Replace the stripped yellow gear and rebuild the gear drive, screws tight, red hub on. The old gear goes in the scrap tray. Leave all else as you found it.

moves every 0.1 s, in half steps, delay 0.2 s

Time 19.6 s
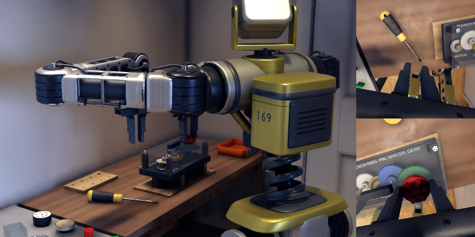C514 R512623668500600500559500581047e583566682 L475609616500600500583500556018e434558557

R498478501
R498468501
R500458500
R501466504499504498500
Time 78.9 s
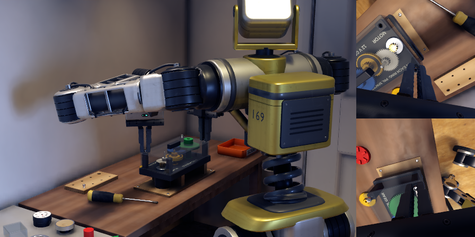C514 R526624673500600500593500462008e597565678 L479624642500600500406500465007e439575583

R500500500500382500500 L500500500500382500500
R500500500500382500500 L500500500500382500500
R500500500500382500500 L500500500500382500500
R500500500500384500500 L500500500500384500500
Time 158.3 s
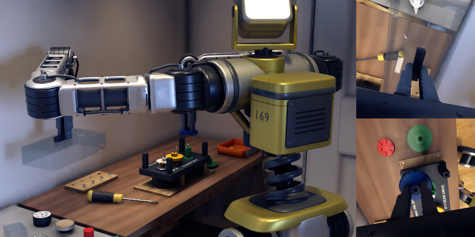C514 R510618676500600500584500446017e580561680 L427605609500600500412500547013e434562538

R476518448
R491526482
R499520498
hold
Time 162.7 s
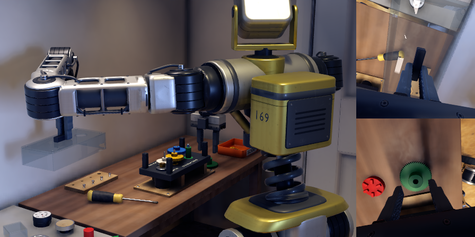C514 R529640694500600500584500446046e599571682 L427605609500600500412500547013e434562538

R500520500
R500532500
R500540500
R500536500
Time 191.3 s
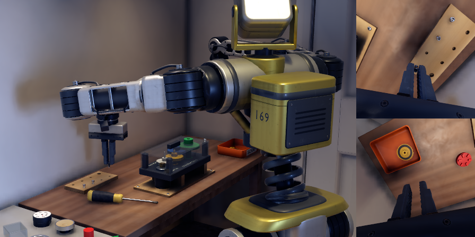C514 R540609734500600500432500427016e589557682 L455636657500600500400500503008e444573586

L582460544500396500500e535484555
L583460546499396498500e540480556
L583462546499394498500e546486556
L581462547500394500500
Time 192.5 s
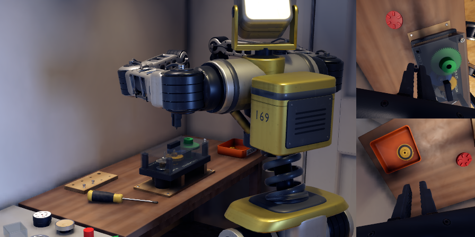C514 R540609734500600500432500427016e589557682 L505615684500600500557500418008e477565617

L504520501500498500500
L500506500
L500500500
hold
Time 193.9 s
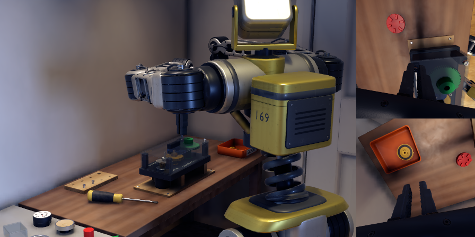C514 R540609734500600500432500427016e589557682 L507623685500600500562500421008e480569618

hold
hold
L499502502500550500500
L499502502500600500500
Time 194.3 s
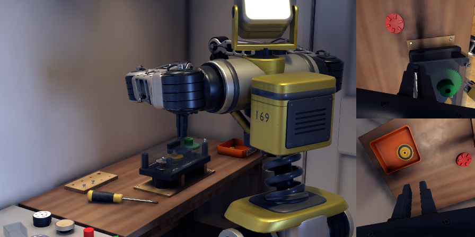C514 R540609734500600500432500427016e589557682 L507624685500600500561500421008e480569618

L501502502500616500500
L500502500500618500500
L500502500502618499500
L500502500502618499500
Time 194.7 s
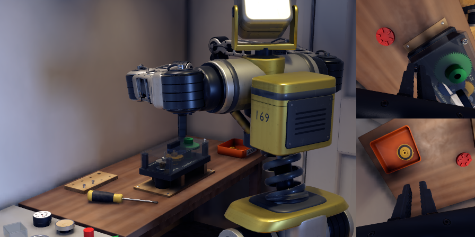C514 R540609734500600500432500427016e589557682 L507624685500600500496500400008e480568618

L500502500500618500500
L500502500500618500500
L500502500500618500500
L500502500500618500500
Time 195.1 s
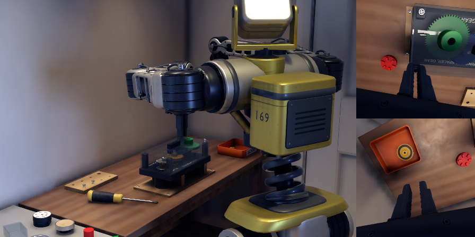C514 R540609734500600500432500427016e589557682 L507624685500600500419500441008e480567618

L500502500500618500500
L500502500500618500500
L500502500500618500500
L500502500500618500500
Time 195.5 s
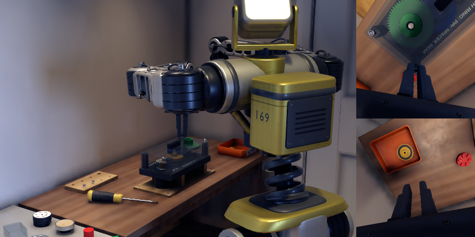C514 R540609734500600500432500427016e589557682 L507624685500600500403500526008e480567618

L500502500500618500500
L498502501500618500500
L498502501500618500500
L498502501500618500500
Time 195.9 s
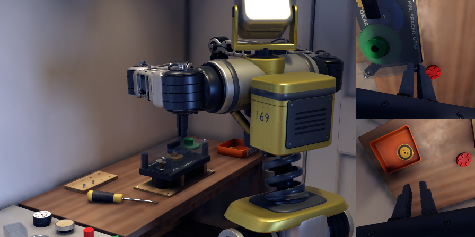C514 R540609734500600500432500427016e589557682 L507624685500600500460500592008e480566618

L498502501500618500500
L498502501500618500500
L498502501500618500500
L498502501502616499500
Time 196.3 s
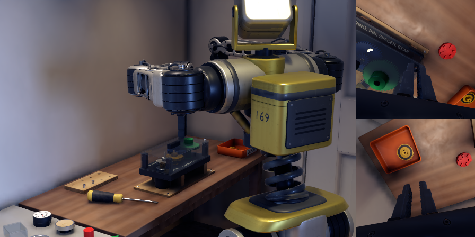C514 R540609734500600500432500427016e589557682 L507624685500600500547501588008e480566618

L498502501502616499500
L498502501500610500500
L498502501500568500500
L498502501500524500500
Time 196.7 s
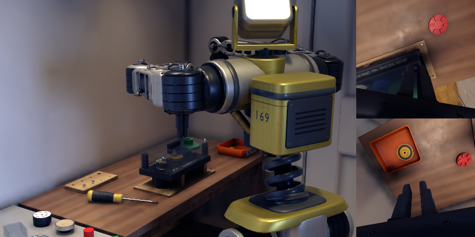C514 R540609734500600500432500427016e589557682 L507624685500600500598500520008e480565618

hold
hold
L498502501500498500510
L498502501501498502508
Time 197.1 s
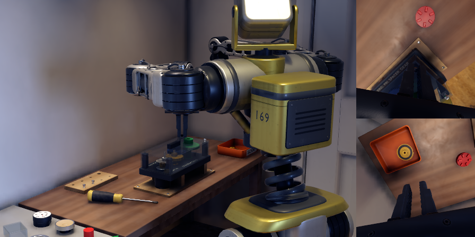C514 R540609734500600500432500427016e589557682 L507624685500600500600500499008e480565618

hold
hold
hold
hold
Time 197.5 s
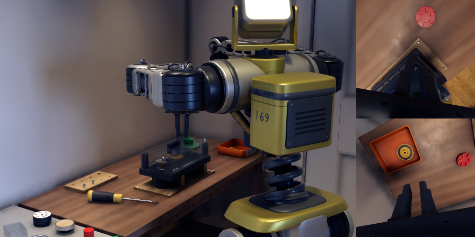C514 R540609734500600500432500427016e589557682 L507624685500600500600500499016e480565618

L498486499500500500500
L491472496500496500500
L477474485500472500500
L460484473500446500503
L436492461500422500500
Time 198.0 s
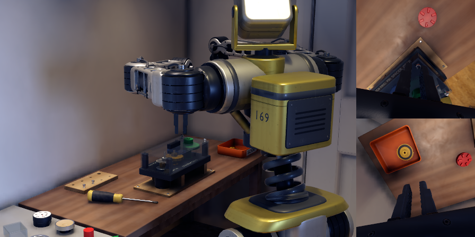C514 R540609734500600500432500427016e589557682 L505620683500600500600500508016e476563617

L423498450499406498500
L417506445499402498500
L418514447500402500500e433518443
L418522447498400501500e441520441
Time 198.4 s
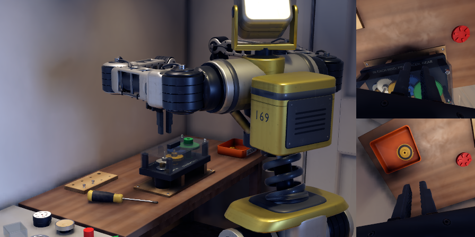C514 R540609734500600500432500427016e589557682 L488620673500600500573500568019e460563607

L417528445500398500500
L415530446500398500500
L413530446500396500500
L413530446500396500500
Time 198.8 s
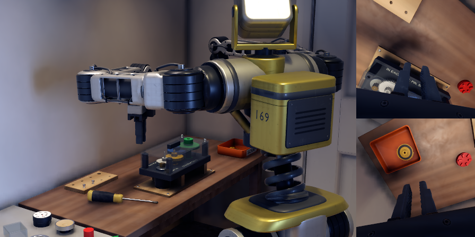C514 R540609734500600500432500427016e589557682 L470625662500600500505500600019e447567593

L415530444500396500500
L415530446500398500500
L418530449499402498500
L433530458499418498500
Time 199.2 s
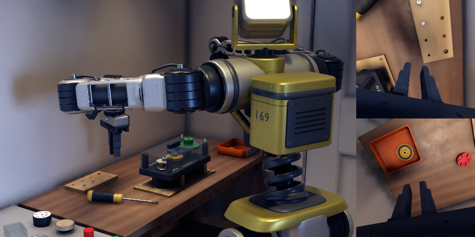C514 R540609734500600500432500427016e589557682 L451632650500600500433500574019e440570579

L452532469498438501500
L475534484499466502500
L490532492
L498520499
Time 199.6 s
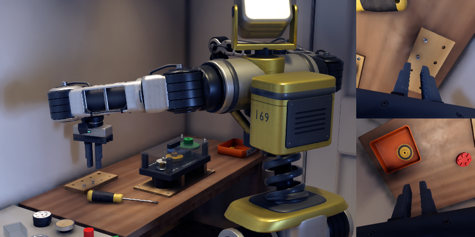C514 R540609734500600500432500427016e589557682 L440639643500600499406500535019e437573572

hold
hold
hold
L501514502
L501528502
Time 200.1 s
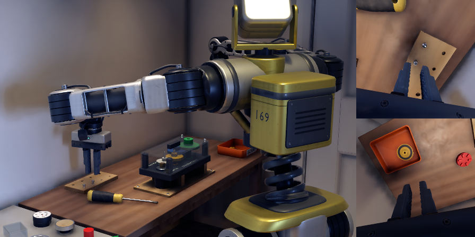C514 R540609734500600500432500427016e589557682 L439642643500600499406500535019e438574572

L500534500
L500530500
L500518500
L501506502
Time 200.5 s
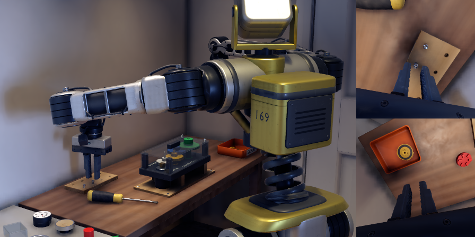C514 R540609734500600500432500427016e589557682 L439647643500600499406500535019e439577573

hold
hold
L500498500500500500481
hold
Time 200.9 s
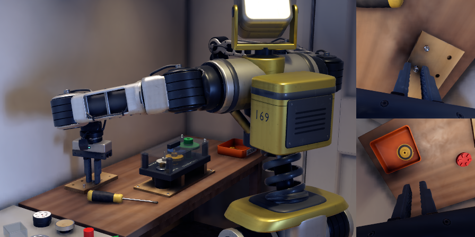C514 R540609734500600500432500427016e589557682 L439649643500600499406500535019e439577573

L500500500
hold
hold
hold
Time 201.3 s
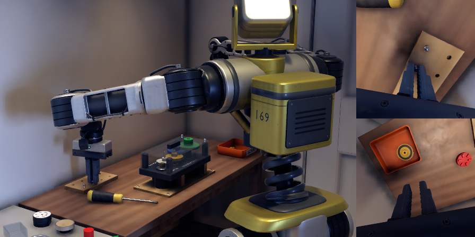C514 R540609734500600500432500427016e589557682 L439649643500600499406500535007e439577573

R498500492500488500500 L500486500
R496502485500472500500 L502470499500498500500
R494502470500448500500 L510456499502484499500
R490502455500426500500 L520450499500464500500
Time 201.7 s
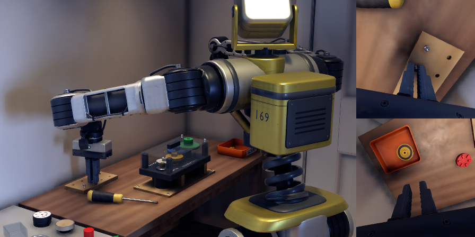C514 R540609733500600500437500422016e591557682 L439647643500600499406500535007e438576573

R488504445500408500500 L537450500500434500500
R486506440500396500500 L552454501500410500500e497480505
R487506437498392501500 L558458499499398498500
R487504435498392501500 L560456501499396498500
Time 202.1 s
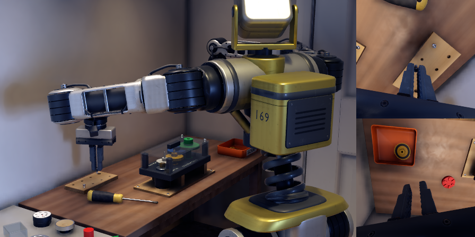C514 R538610723500600501492501400016e598557682 L446636643500600500400500498007e437572572

R485504436500392500500 L560456501500396500500
R486504438500392500500 L560456501500394500500
R486504438499390498500 L560456499499394498500
R485506436499390498500 L560456499499394498500
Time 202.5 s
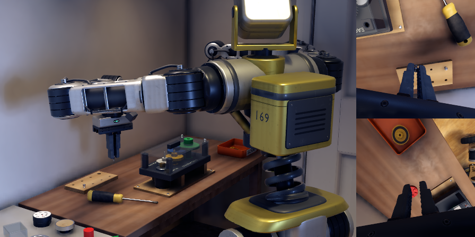C514 R534611709500600501568501427016e602558683 L459627643500600500431500428007e438570574

R485506436498392501500 L558460501500396500500
R486504438498392501500e496498499 L556466502500400500500
R486504438500392500500e492496500 L549480499499410498500
R485504436500392500500e492500500 L539494498499426498500
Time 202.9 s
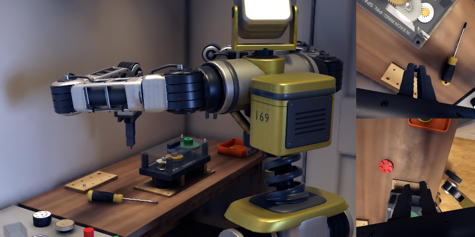C514 R531612695500600500600500502016e602559683 L472617643500600501503501400007e439568579

R485506436499390498500e485502500 L525514500499456498500
R486506438499394498500 L511528501500484500500
R487510450498406501500 L502522499
R490514461498424501500 L500506500
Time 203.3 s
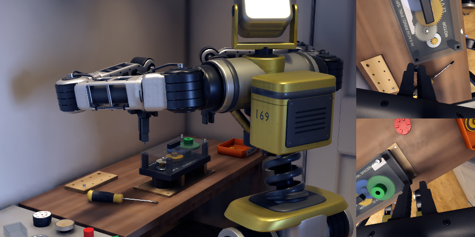C514 R528613681500600501566499575016e599559683 L479618642500600500546500411007e441570581

R496524476500456500500
R499532488
R499522496
R499508498
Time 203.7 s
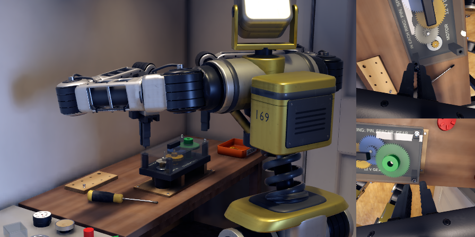C514 R526617673500600500525500597016e598562682 L479619642500600501546501411007e441570581

hold
hold
L500502500
L499508498
L499512498
